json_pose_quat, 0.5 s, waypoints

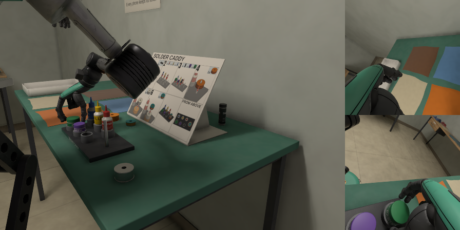R 356 -130 53, -3 0 -100, 10 99 0, 57, tips 15 10 124, 24 83 125, 6 83 125, -10 40 61, -22 40 55. L 596 -20 379, 1 0 -100, -100 0 -1, 96, tips 15 12 123, 21 -106 124, 4 -106 125, -13 -107 122, -28 -104 102. Base. Camera -471 -507 334, 95 2 -30, 3 -100 0
{"right": {"position": [0.356, -0.130, 0.053], "rotation": [0.013, -0.051, -0.999, -0.001], "gripper": 0.057, "thumb": [0.015, 0.010, 0.124], "index": [0.024, 0.083, 0.125], "middle": [0.006, 0.083, 0.125], "ring": [-0.010, 0.040, 0.061], "little": [-0.022, 0.040, 0.055]}, "left": {"position": [0.596, -0.020, 0.379], "rotation": [0.001, -0.707, 0.707, -0.002], "gripper": 0.096, "thumb": [0.015, 0.012, 0.123], "index": [0.021, -0.106, 0.124], "middle": [0.004, -0.106, 0.125], "ring": [-0.013, -0.107, 0.122], "little": [-0.028, -0.104, 0.102]}, "base": [0.000, 0.000, 0.000]}

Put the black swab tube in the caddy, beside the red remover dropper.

{"right": {"position": [0.355, -0.129, 0.071], "gripper": 0.058, "ring": [-0.010, 0.040, 0.066], "little": [-0.020, 0.038, 0.059]}, "left": {"rotation": [0.002, -0.707, 0.707, -0.002]}}
